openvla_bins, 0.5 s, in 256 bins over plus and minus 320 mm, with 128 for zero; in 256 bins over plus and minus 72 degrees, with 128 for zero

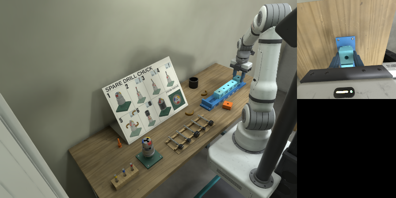R 550 -125 1281, 9 78 62, 63 44 -64, 39. Base. Camera 1690, -9 -78 -61

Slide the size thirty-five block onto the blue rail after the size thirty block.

120 135 125 128 128 128 68 128 128 128
